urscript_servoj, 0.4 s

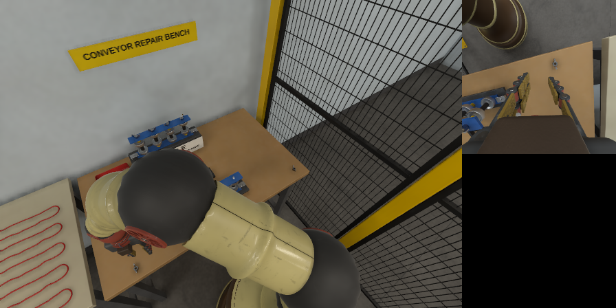R joints -54 13 37 95 -1 35 -128, 338 422 120, 0 -1 -100, -5 100 -1, 44. Torso joints 272. Base. Camera 47 174 937, 59 -19 -78, -30 -95 0
servoj([-0.9440, 0.2224, 0.6508, 1.6541, -0.0132, 0.6180, -2.2397])
rq_move(171)
set_torso([0.272])
set_base([0.000, 0.000, 0.0000])

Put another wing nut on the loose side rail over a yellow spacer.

servoj([-1.0263, 0.3332, 0.6657, 1.5712, -0.0042, 0.5703, -2.3608])
set_base([0.000, 0.000, -0.0003])
